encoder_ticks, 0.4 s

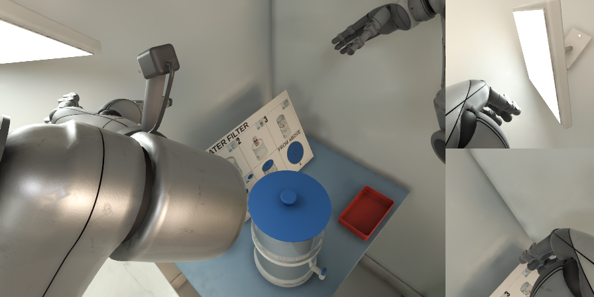R joints 23 30 24 136 45 -112 95, 568 -388 523, 45 71 -54, 62 -69 -39, 104, tips 9 -10 133, 25 112 135, 7 113 135, -11 113 131. L joints 55 52 -12 138 -148 102 -54, 593 152 679, 72 -59 -36, -65 -76 -5, 104, tips 9 10 133, 25 -112 135, 6 -113 135, -11 -113 131. Torso joints 873. Base. Camera 263 220 889, 56 -37 -74, -66 -74 -14
2308,2392,2325,3590,2563,771,3127,104,9,-10,133,25,112,135,7,113,135,-11,113,131,2669,2640,1914,3620,359,3208,1434,104,9,10,133,25,-112,135,6,-113,135,-11,-113,131,873,0,0,2048

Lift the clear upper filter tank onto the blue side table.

2309,2392,2323,3593,2562,769,3129,104,9,-10,133,25,112,135,7,113,135,-11,113,131,2667,2642,1916,3621,361,3207,1434,104,9,10,133,25,-112,135,6,-113,135,-11,-113,131,873,-44,74,2016
